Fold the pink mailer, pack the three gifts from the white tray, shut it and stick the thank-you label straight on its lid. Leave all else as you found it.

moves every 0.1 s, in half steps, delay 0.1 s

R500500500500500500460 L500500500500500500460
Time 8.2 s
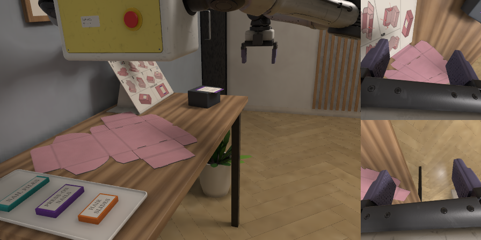C519 R570545527500600500592500461094e613507458 L469537605500600500592500461094e407522562

R503510515500490500460 L509512486500498500460e496500499
R507524542500476500460 L523532467500496500460e488500498
R510542569500460500500 L538552446500494500460e486498498
R514554590500448500500 L548568430500492500460e486494501
R516560602501442498460 L554576420500492500500e495490503
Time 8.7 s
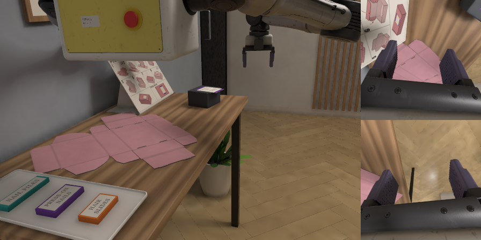C519 R572551537500600499598500481081e611509464 L475545596500600500593500464066e405522561

R518562606501438498464 L555580416498492499500e510508498
R518564606503438500500 L558578415498490499500e526534488
R516564605502438501500 L558580415498490499500e536552478
R515554591501446498500 L550570425500492500500e535548477
R512540573501458498500 L538554443500494500500
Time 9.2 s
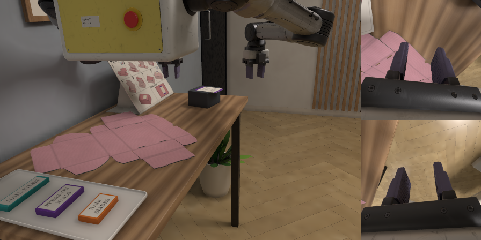C519 R576566562499600499595501531040e599513484 L488564577500600500596500472040e409527559

R507526545501474498500 L523532467
hold
R502502504 L503502497
hold
hold
B500499502
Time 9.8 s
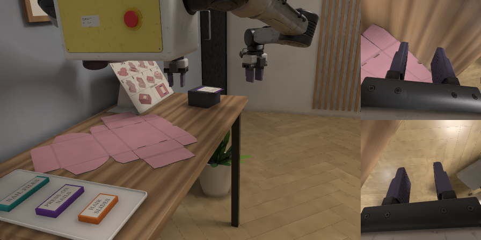C519 R578572572500600499587500550040e591514493 L494572569500600500597500474040e413532557

B500496508
B500492516
B500488525
B500484533
B499479540
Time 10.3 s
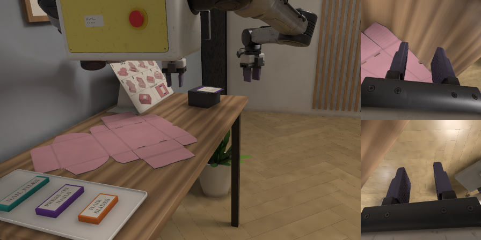C519 R576572575500600500585500552040e592514497 L492572568500600500597500477040e411532553

B498475548
B497471555
B496468561
B494464566
B491461571
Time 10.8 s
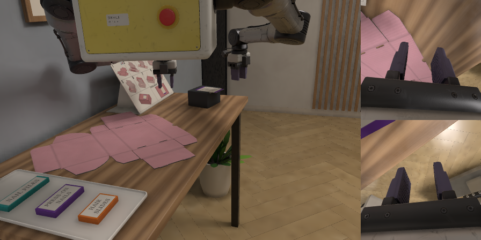C519 R562572587500600500574500568040e593514512 L481572565500600500600500496040e405532535

B488458576
B486456579
B482455582
B478455584
B475455585
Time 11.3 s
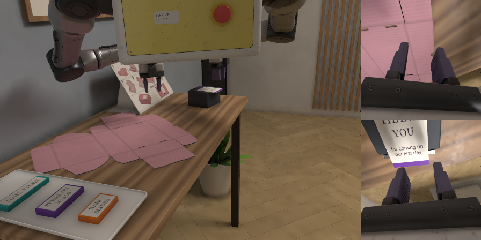C519 R539572594500600500552500586040e589514530 L468572550500600500597500524040e403532500

B473456586
B470458586
B468461584
B467465582
B467469579
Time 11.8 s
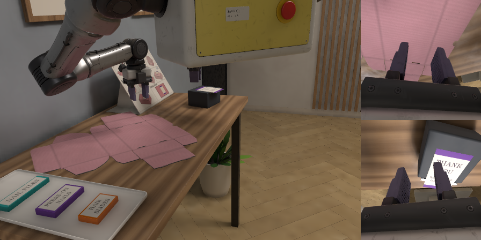C519 R512572586500600500523500597040e579514541 L457572522500600500585500553040e411532455

B467473575
B468476571
B470480566
B472484560
B475487553
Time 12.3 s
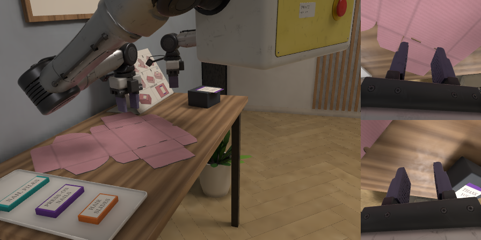C519 R489572566501600500496500600040e565514541 L453572490500600500567500574040e427532413

B478489547
B481492539
B485495532
B489496524
B493497516
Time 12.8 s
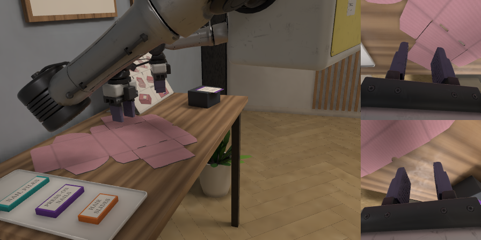C519 R476572549501600500480500598040e555514537 L453572468500600500555500584040e439532388

hold
hold
hold
hold
hold
